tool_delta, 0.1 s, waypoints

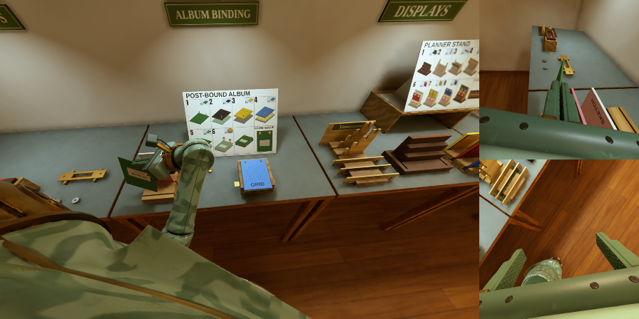R 504 170 -27, 27 90 34, 79 -1 -61, 110. L -308 373 310, -95 30 12, 14 6 99, 2. Base. Head 26 49. Camera 591, 0 75 66, 100 0 0

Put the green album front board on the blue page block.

R500500500 L510501490491515509498 B500500500 E495500
